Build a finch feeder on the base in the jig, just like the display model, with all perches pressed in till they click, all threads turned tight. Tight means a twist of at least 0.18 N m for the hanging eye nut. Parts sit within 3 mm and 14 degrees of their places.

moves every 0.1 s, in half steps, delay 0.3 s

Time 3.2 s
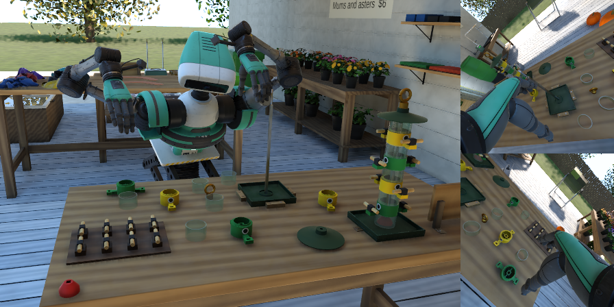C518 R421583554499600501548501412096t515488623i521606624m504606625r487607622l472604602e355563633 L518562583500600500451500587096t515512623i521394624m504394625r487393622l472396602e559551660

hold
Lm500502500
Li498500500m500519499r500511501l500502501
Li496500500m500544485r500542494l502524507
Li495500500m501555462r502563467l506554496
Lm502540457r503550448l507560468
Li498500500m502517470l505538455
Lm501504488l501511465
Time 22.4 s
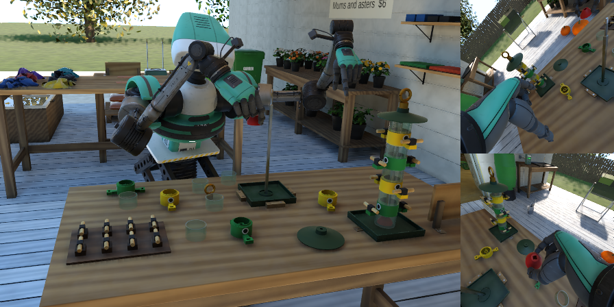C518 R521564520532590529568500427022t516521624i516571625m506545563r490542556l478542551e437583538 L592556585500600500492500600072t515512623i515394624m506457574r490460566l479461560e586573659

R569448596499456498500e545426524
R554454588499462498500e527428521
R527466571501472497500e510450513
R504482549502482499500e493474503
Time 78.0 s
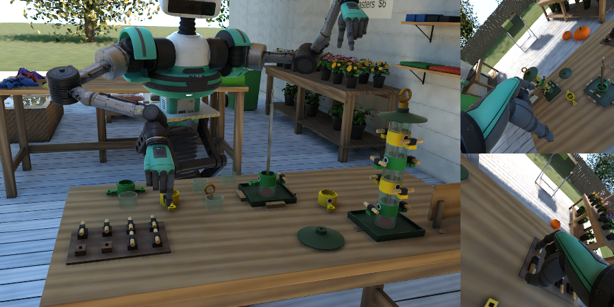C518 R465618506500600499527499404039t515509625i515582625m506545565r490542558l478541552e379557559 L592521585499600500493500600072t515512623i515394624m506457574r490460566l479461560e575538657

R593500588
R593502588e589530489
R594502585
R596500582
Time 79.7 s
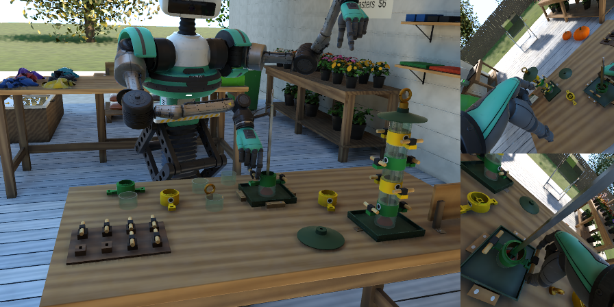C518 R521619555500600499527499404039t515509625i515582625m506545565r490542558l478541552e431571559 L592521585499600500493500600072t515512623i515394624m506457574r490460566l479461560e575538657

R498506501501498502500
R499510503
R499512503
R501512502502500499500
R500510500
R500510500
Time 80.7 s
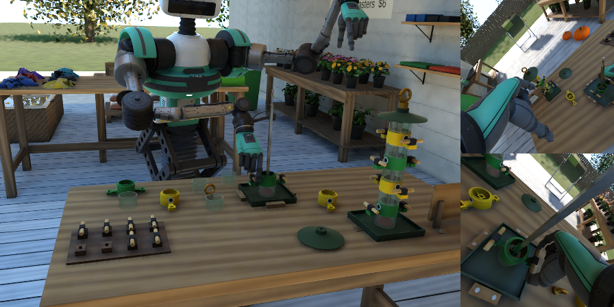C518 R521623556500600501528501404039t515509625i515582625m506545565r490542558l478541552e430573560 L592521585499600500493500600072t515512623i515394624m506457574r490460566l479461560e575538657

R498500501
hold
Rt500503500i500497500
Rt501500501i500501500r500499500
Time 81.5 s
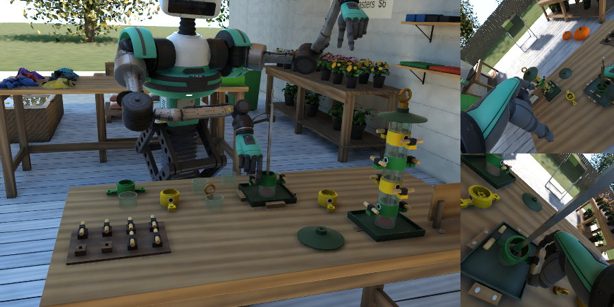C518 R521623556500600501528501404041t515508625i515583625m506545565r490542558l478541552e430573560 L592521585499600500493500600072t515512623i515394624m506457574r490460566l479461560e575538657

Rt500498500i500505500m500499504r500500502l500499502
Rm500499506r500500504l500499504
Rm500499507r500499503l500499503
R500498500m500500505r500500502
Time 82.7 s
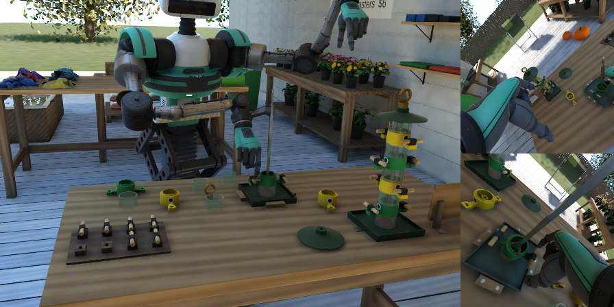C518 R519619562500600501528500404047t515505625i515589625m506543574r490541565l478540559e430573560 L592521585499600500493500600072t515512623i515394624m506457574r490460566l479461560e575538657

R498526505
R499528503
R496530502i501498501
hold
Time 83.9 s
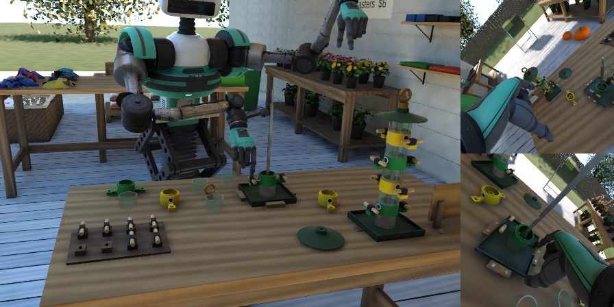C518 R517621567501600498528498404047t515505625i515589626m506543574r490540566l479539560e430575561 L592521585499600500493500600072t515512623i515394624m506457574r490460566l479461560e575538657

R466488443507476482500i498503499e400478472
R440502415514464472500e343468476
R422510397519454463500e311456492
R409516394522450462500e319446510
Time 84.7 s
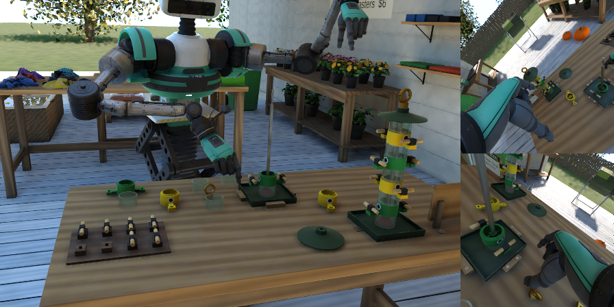C518 R498619541525594523564501424049t515503625i515590626m506543574r490540566l479539560e386562558 L592521585499600500493500600072t515512623i515394624m506457574r490460566l479461560e575538657

R490508487503496497500
hold
hold
R500500500
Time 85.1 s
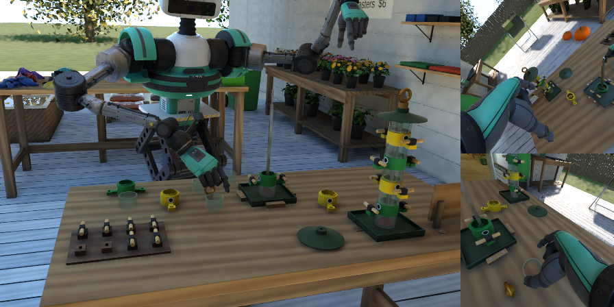C518 R492622533530590531571500430049t515503625i515590626m506543574r490540566l479539560e381559559 L592521585499600500493500600072t515512623i515394624m506457574r490460566l479461560e575538657

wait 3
R495514504
R492530506
R493542505
R498544501
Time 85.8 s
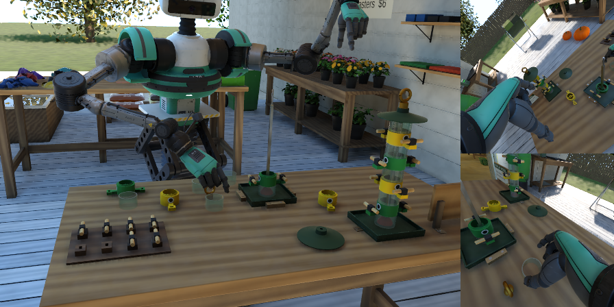C518 R492622533530590531572500430049t515503625i515590626m506543574r490540566l479539560e380559559 L592521585499600500493500600072t515512623i515394624m506457574r490460566l479461560e575538657

R500538500
R500526500t500502500i500499500
R498514501t500504500i500497500
hold
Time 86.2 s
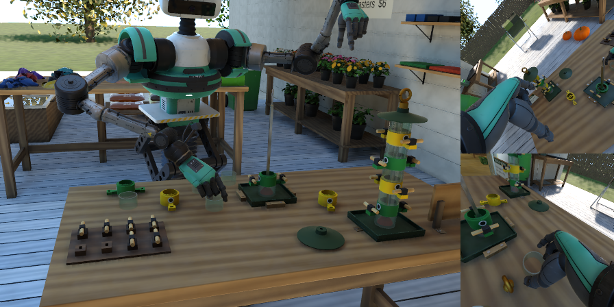C518 R491631534530590531572500430049t515503625i515590626m506543574r490540566l479539560e382563560 L592521585499600500493500600072t515512623i515394624m506457574r490460566l479461560e575538657

R500500500t500504500i500497500
Rt500503500i500497500
Rt500503500i500497500
Rt500503500i500496500
Rt500503500
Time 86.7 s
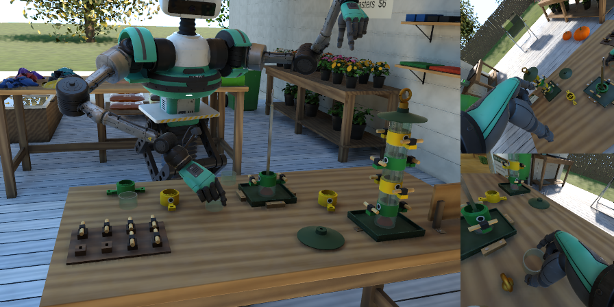C518 R491633534530590531572500430040t515509625i515585626m506543574r490540566l479539560e382563560 L592521585499600500493500600072t515512623i515394624m506457574r490460566l479461560e575538657

Rt500503500i500496500
Rt500503500i500496500
Rt500503500i500496500
Rt500503500i500495500
Ri500497500
Rt501508499i501492499m500500498r500501498l500501498
Rt501514498i502487498m500500497r500500497l501500497
Rm500500497r500500497l501500497
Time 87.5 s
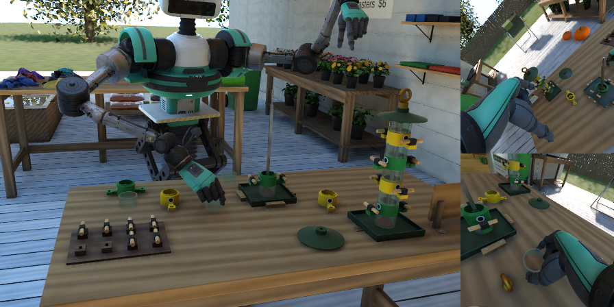C518 R491633534530590531572500430034t515512625i515579626m506543574r490540566l479539560e382563560 L592521585499600500493500600072t515512623i515394624m506457574r490460566l479461560e575538657

R500494500t500516498i501485498m500500497r500500497l501500497
R501476502m500500497r500500497
R505450507m500500497r500500497l500500498
R515420513t501516498m500500497r500500497l500500498
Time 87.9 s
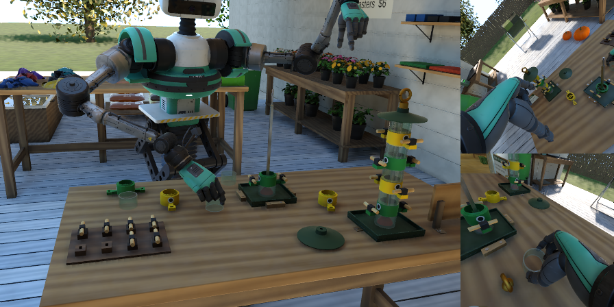C518 R491633534530590531572500430032t515514624i516578626m506544571r490540562l479539556e382563560 L592521585499600500493500600072t515512623i515394624m506457574r490460566l479461560e575538657

R523396523e496466491
R528380529m500500497r500501498l500501498e499462487
R531374530
R531376530m500500497r500501498l500501498
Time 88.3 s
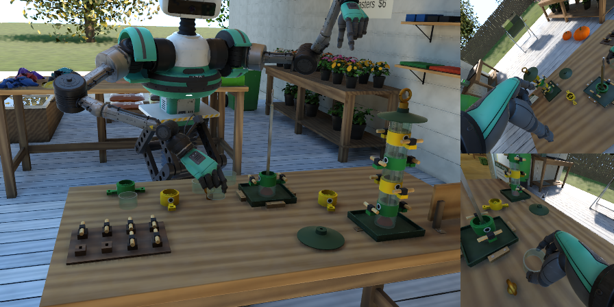C518 R494618536530590531571500430032t515514624i515578626m506544567r490540559l479539554e380559559 L592521585499600500493500600072t515512623i515394624m506457574r490460566l479461560e575538657

R533372529
R533374529
R534374528m500501499r499501499l500501499
R537376530e546464475
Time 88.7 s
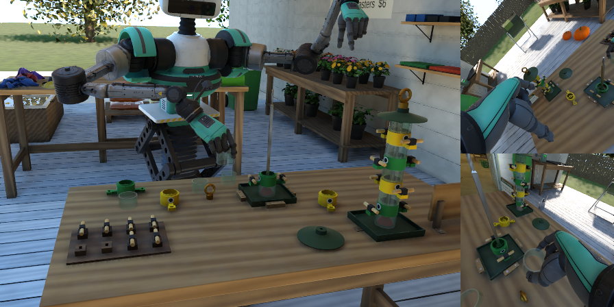C518 R500592542530590531571500430032t515514624i515578626m506544564r490541557l479541551e383553556 L592521585499600500493500600072t515512623i515394624m506457574r490460566l479461560e575538657

R541376528e557458475
R546378530r500502500e568458476
R553382531e576456479
R567392534
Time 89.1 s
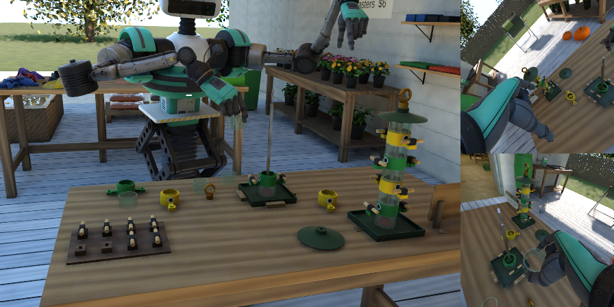C518 R508567548530590531571500430033t515514624i515578626m506545563r490542556l478542551e393546551 L592521585499600500493500600072t515512623i515394624m506457574r490460566l479461560e575538657

R579406535
R583434535
R577466530
R555502520
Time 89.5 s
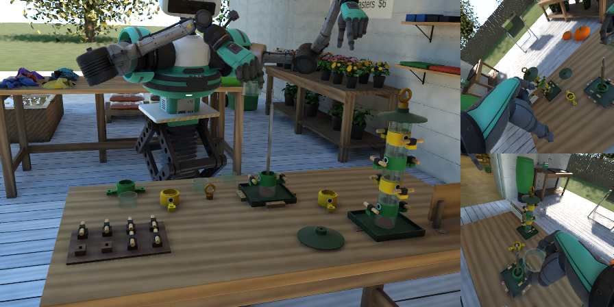C518 R521544554530590531571500430033t515514624i515578626m506545563r490543556l478542551e411536548 L592521585500600500493500600072t515512623i515394624m506457574r490460566l479461560e575538657

R528530509
R508562503
R500588500e477538497
R499610498e473546499
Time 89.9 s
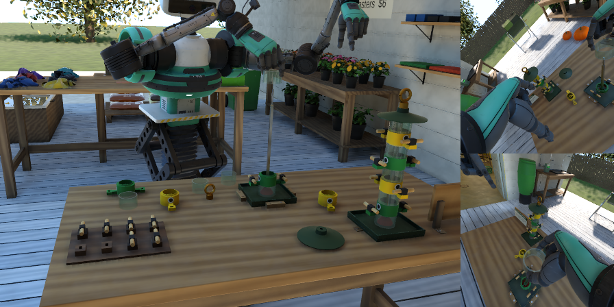C518 R533543559530590531571500430033t515514624i515578626m506545563r490543556l478542551e423534549 L592521585499600500493500600072t515512623i515394624m506457574r490460566l479461560e575538657

R499618498e477552502
R500622500e480556504
R500624500e481554506
R500624500e484554509
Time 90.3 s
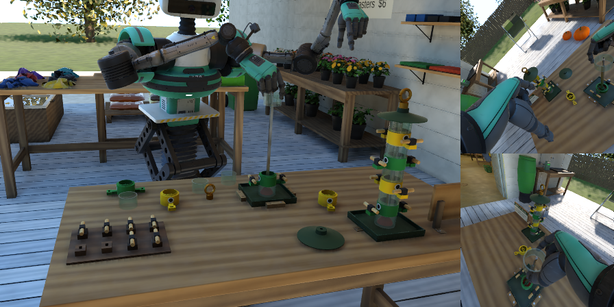C518 R533564559530590531571500430033t515514624i515578626m506545563r490543556l478542551e419543548 L592521585499600500493500600072t515512623i515394624m506457574r490460566l479461560e575538657

R500622500e490552511
R499618498e490550513
R500610500e493546514
R500586500e497536512
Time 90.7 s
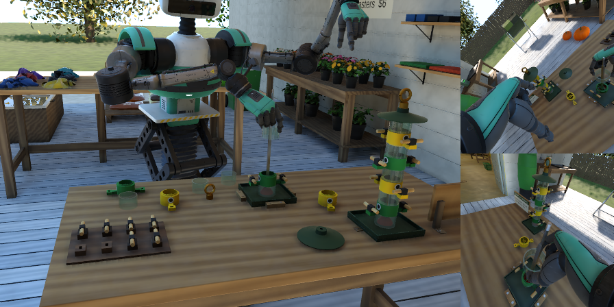C518 R533589559530590531572500430033t515514624i515578626m506545563r490543556l478542551e416554550 L592521585499600500493500600072t515512623i515394624m506457574r490460566l479461560e575538657

R498558501e499524507
R498528501
R500508500
hold
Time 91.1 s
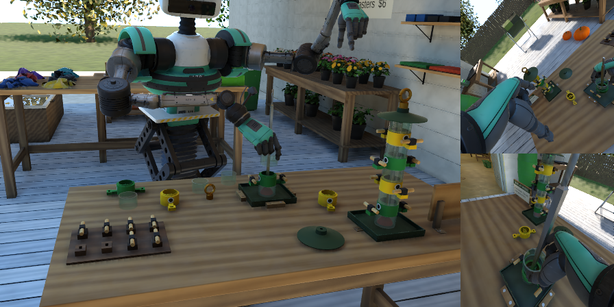C518 R533608559530590531572500430033t515514624i515578626m506545563r490543556l478542551e415562552 L592521585499600500493500600072t515512623i515394624m506457574r490460566l479461560e575538657

hold
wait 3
R498512501
R497524503
R497528503
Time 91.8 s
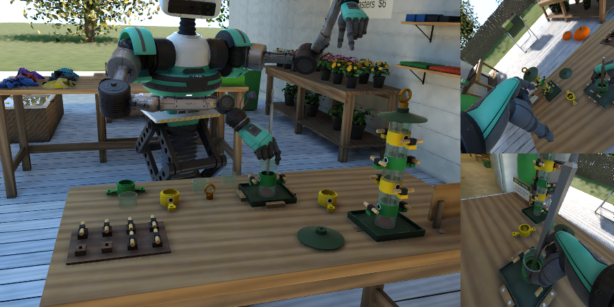C518 R533609559530590531571500430033t515514624i515578626m506545563r490543556l478542551e415563553 L592521585499600500493500600072t515512623i515394624m506457574r490460566l479461560e575538657

R498520501
hold
R498504501
hold
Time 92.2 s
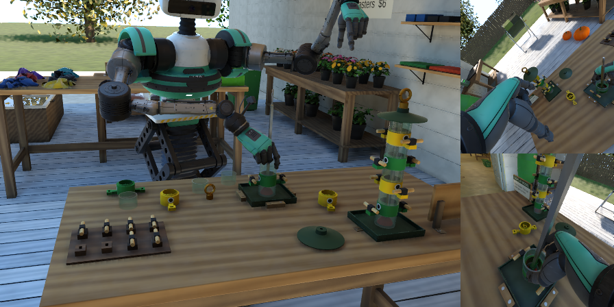C518 R533614559530590531572500430033t515514624i515578626m506545563r490543556l478542551e415565553 L592521585499600500493500600072t515512623i515394624m506457574r490460566l479461560e575538657

hold
Rt502512499i501488499
Rt500504500i500496500
Rt500499500i500501500
Ri500501500
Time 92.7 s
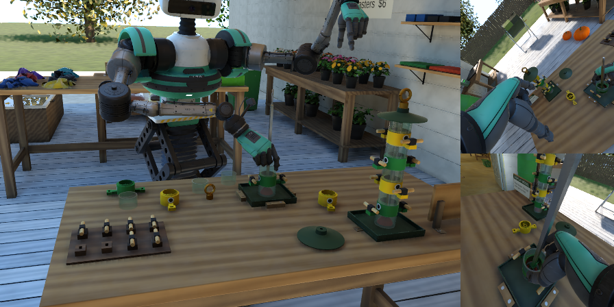C518 R532614559530590531572500430033t515514624i515578626m506545563r490543556l478542551e415565553 L592521585499600500493500600072t515512623i515394624m506457574r490460566l479461560e575538657

Rt499498500i500502500
Rt500498500i500502500
Rt500495500i500506500m500500502r500499501l500499501
Rt500494500i500507500m500499506r500500503l501497503
Rr500499504l500499504
Rt500498500m500500506r500499503l500499503
R499496498t500496500i500503500m500500506r500497504l500500505
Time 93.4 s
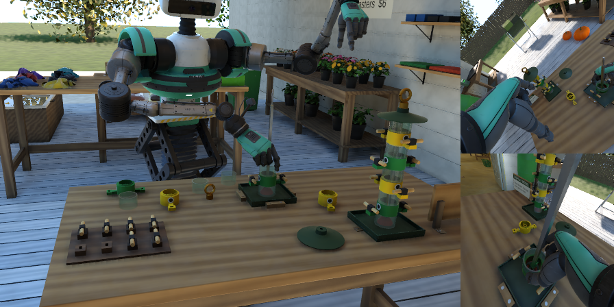C518 R532614559530590531572500430041t515509625i515584626m506544564r490543557l478541551e415565553 L592521585499600500493500600072t515512623i515394624m506457574r490460566l479461560e575538657

R495482493i500504500r500498504
R488466488m500500503l501500504
R482462484r500500502
R476472480500498500500r500500502
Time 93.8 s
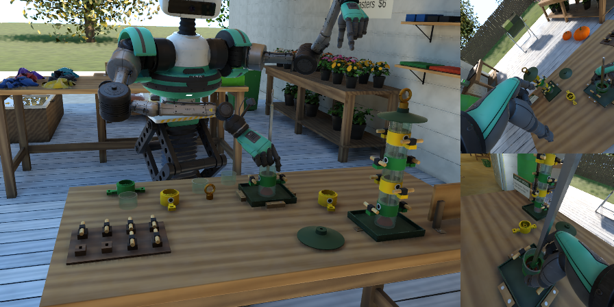C518 R532614559530590531572500430048t515504625i515589626m506544572r490540562l478539557e415564553 L592521585499600500493500600072t515512623i515394624m506457574r490460566l479461560e575538657

R459490472500494500500r500500502
R436508465500490500500e438480499
R411520463500484500500
R393526466500478500500
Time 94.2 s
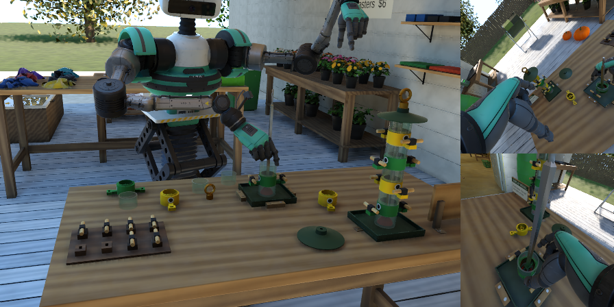C518 R528607555530590531572500431050t515502625i515592626m506544574r490540565l479539559e409561552 L592521585499600500493500600072t515512623i515394624m506457574r490460566l479461560e575538657

R383530473503472501500
R381528478503470501500
R382524480500464500500
R381524483500460500500
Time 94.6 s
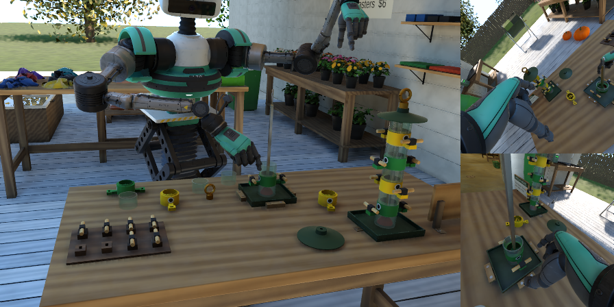C518 R509612548526590534580500440050t515502625i515592626m506544574r490540566l479539559e390557554 L592521585499600500493500600072t515512623i515394624m506457574r490460566l479461560e575538657

R383522482500456500500
R383520482501452502500
R390516479503454501500
R401514478502458499500
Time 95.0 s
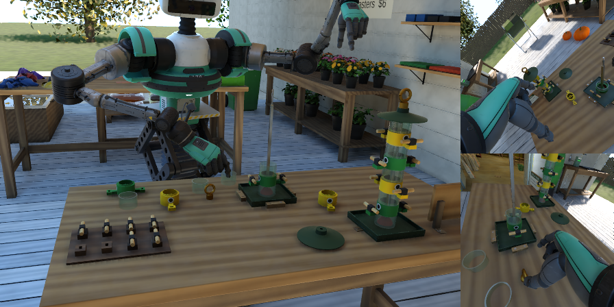C518 R484617545516590540593500462050t515502625i515592626m506544574r490540566l479539559e375553561 L592521585499600500493500600072t515512623i515394624m506457574r490460566l479461560e575538657

R427512482502468499500
R450510487501478502500
R476506491501488502500
R492502497
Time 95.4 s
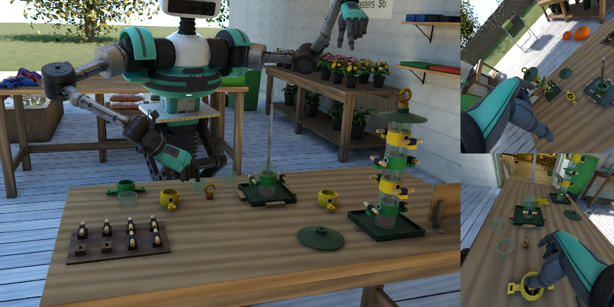C518 R462620540504590543600500491050t515502625i515592626m506544574r490540566l479539559e370552564 L592521585499600500493500600072t515512623i515394624m506457574r490460566l479461560e575538657

hold
hold
hold
hold
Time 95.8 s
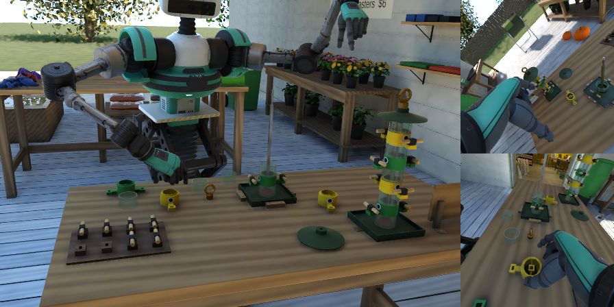C518 R457621539501590544600500499050t515502625i515592626m506544574r490540566l479539559e370553564 L592521585499600500493500600072t515512623i515394624m506457574r490460566l479461560e575538657

hold
R496516502
R493532503
R493542503e505506498
R498542501
R502536499
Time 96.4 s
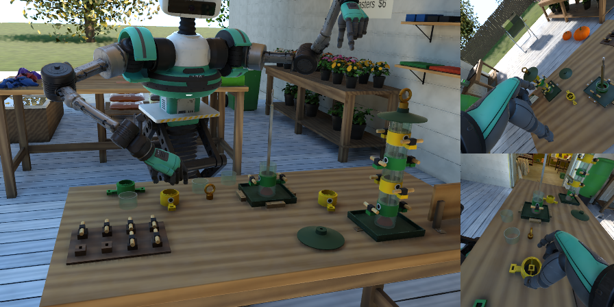C518 R457623539500590544600500499050t515502625i515592626m506544574r490540566l479539559e371554564 L592521585499600500493500600072t515512623i515394624m506457574r490460566l479461560e575538657

R501526502t500502500i500499500
R500512500t500504500i500497500
R500504500t500504500
Rt500504500i500497500
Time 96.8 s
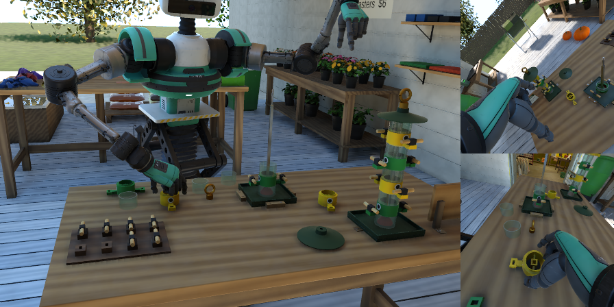C518 R457632539500590544600500499050t515502625i515592626m506544574r490540566l479539559e373556563 L592521585499600500493500600072t515512623i515394624m506457574r490460566l479461560e575538657

Rt500504500i500497500
Rt500504500
Rt500503500i500497500
Rt500503500i500497500
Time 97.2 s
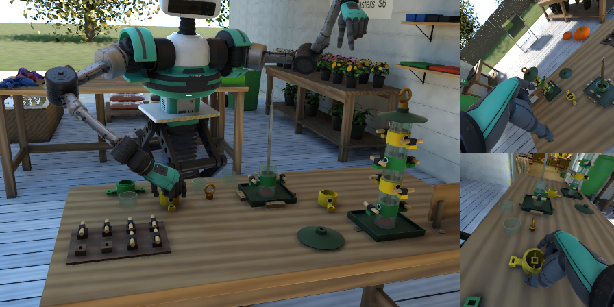C518 R457633539500590544600500499043t515508625i515588626m506544574r490540566l479539559e373556563 L592521585499600500493500600072t515512623i515394624m506457574r490460566l479461560e575538657

Rt500503500i500497500
Rt500503500i500497500
Rt500503500i500496500
Rt500503500
Rt500499500i500501500
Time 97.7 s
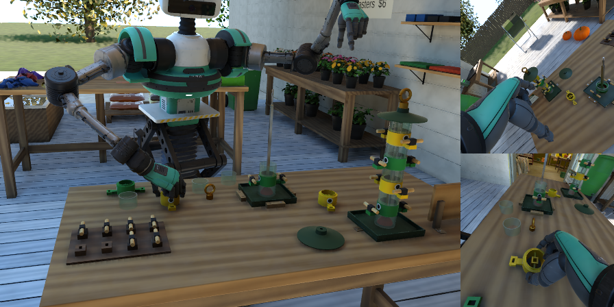C518 R457633539500590544600500499036t515512625i515583626m506544574r490540566l479539559e373556563 L592521585499600500493500600072t515512623i515394624m506457574r490460566l479461560e575538657

Rt501503500i501497500
Rt501508499i501492499m500500497r500500498l500500498
Rt501511499i501488499r500500497
R500494500m500500497r500500497l501500497
R500474500t500512499i501488499m500500497r500500497
R504446500m500500497r500500497l501501498
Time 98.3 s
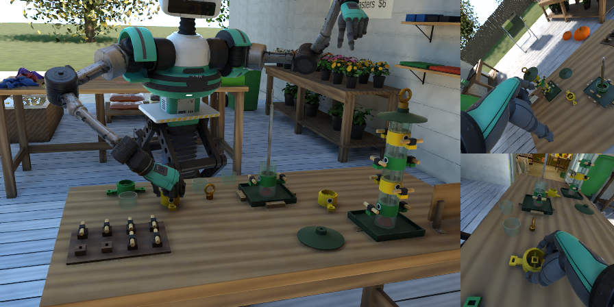C518 R456633539500590544600500499033t515514624i515581626m506544572r490540564l479539558e373556563 L592521585499600500493500600072t515512623i515394624m506457574r490460566l479461560e575538657

R515414500m500500497r500500497l500500498
R530390500500498500500m500500497r500500497l500500498
R548378500
R562378501m500500497r500501497l500501498
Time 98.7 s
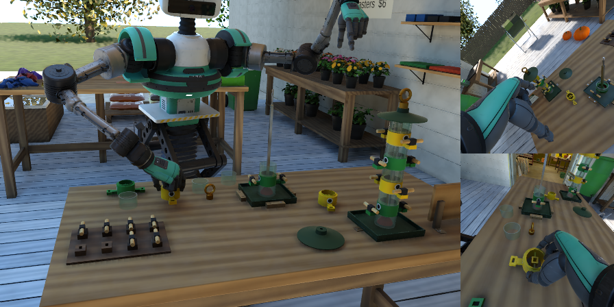C518 R458623539500590544600500498033t515514625i515580626m506544568r490540561l479540555e371553563 L592521585499600500493500600072t515512623i515394624m506457574r490460566l479461560e575538657

R571382503e534482474
R579384506e547480468
R583388509t501512498m500501498r499501499l500501498e557480466
R584392511500498500500e566484466
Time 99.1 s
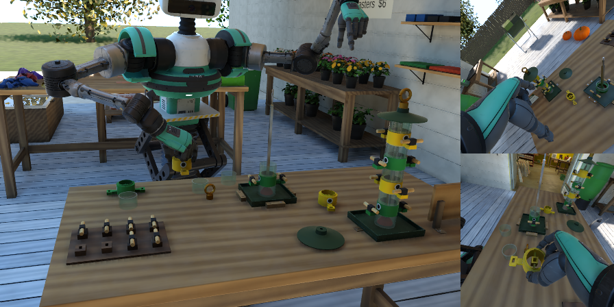C518 R470598539500590544600500499033t515514625i515580626m507544565r490541558l479540553e375549560 L592521585499600500493500600072t515512623i515394624m506457574r490460566l479461560e575538657

R587394514e575480467
R590396515r500502499e582472468
R593398518e586466473
R594402520e593464478
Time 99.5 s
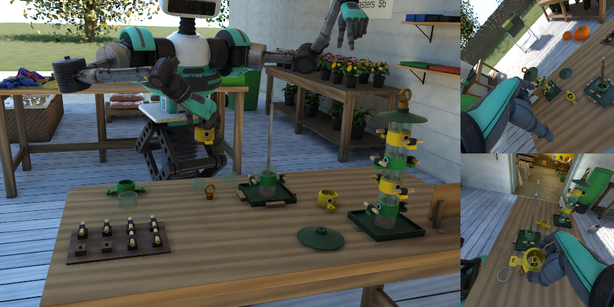C518 R485578541499590544600501500033t515514624i515580626m506545563r490541557l478541551e384546554 L592521585499600500493500600072t515512623i515394624m506457574r490460566l479461560e575538657

R597404523e601460486
R600408524e607456494
R604414528e609450504
R610426530500498500500e617450516
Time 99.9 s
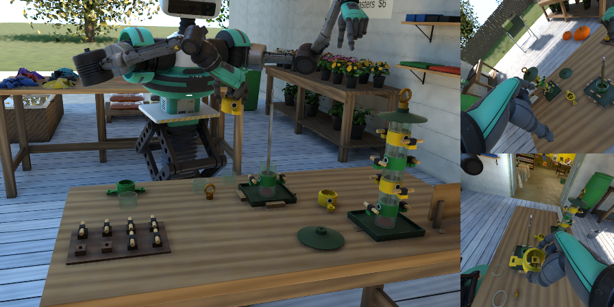C518 R507555545499590544600501500033t515514624i515580626m507545563r490543556l478541551e408537548 L592521585499600500493500600072t515512623i515394624m506457574r490460566l479461560e575538657

R612446531e612454527
R609470528
R584498522
R552516514
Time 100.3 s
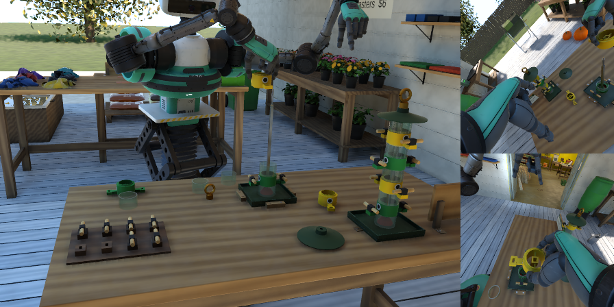C518 R529540551498590544600501502033t515514624i515580626m507545563r490543556l478541551e432527551 L592521585500600500493500600072t515512623i515394624m506457574r490460566l479461560e575538657

R521518504
R504508500
Rt502512499
R500500500
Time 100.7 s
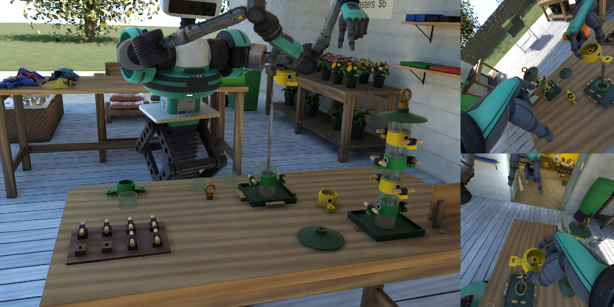C518 R542541554498590544600501502033t515514624i515580626m507545563r490543556l478541551e444526555 L592521585499600500493500600072t515512623i515394624m506457574r490460566l479461560e575538657

hold
hold
hold
hold
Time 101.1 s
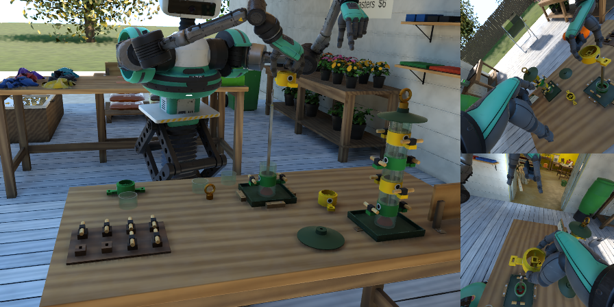C518 R542541554499590544600501501033t516514624i515580626m507545563r490543556l478541551e443526555 L592521585499600500493500600072t515512623i515394624m506457574r490460566l479461560e575538657

R479502512499502498500
R461508521497502497500
R453516523495504498500
R459522520
R475526513
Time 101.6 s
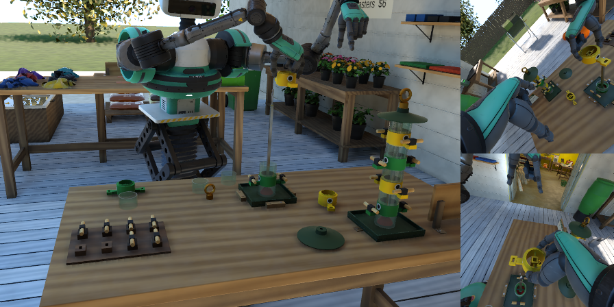C518 R540542555500590543600500500033t516514624i515580626m507545563r490543556l478541551e438528553 L592521585499600500493500600072t515512623i515394624m506457574r490460566l479461560e575538657

R492526506500500500500
R501528502
R502530499e493508499
R500544500
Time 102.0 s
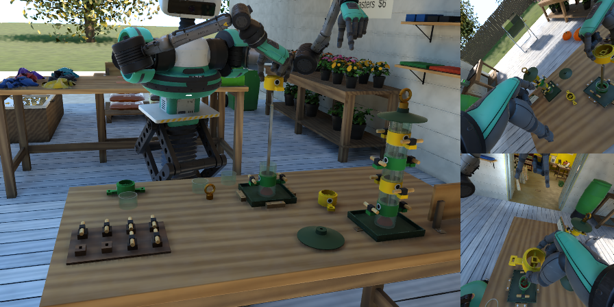C518 R533547559501591541600499499033t516514624i515580626m507545563r490543556l478541551e430531550 L592521585499600500493500600072t515512623i515394624m506457574r490460566l479461560e575538657

R498552501
R498552501
R500538500
R502538499
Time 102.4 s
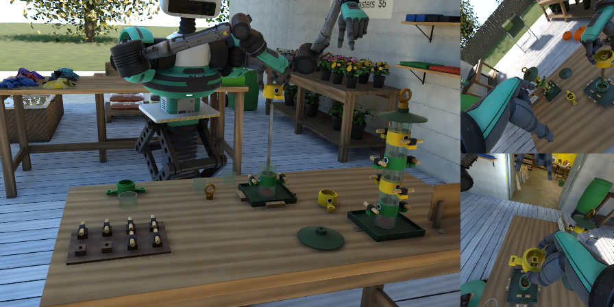C518 R533555559501591541600499499033t516514624i515580626m507545563r490543556l478541551e428535549 L592521585499600500493500600072t515512623i515394624m506457574r490460566l479461560e575538657

R500548500
R500572500e491528500
R500596500e489538500
R502612499e493548503
